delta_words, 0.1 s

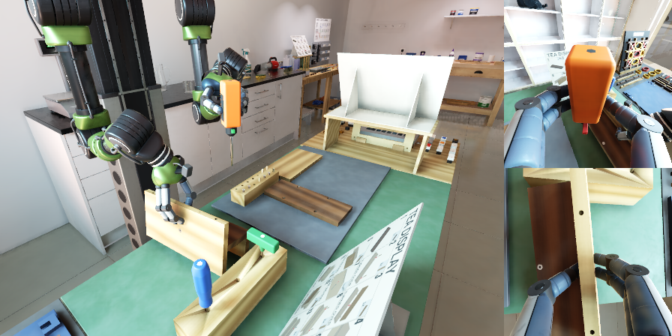R -179 408 529, 21 92 -32, -56 -16 -81, 8, tips 0 -11 144, 12 14 146, -12 14 146. L -57 169 644, 32 35 -88, -94 0 -34, 35, tips 0 25 143, 12 -27 146, -12 -27 146. Base. Camera 534, -1 46 89, 100 1 0

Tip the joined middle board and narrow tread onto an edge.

R left 1 down 19 near 7 tipaway 7 cw 3 tipright 2 close 8t500536475i500467481m500466480 L up 1 away 1 tipaway 0 close 15t500462481i500539482m500537483 B500500500
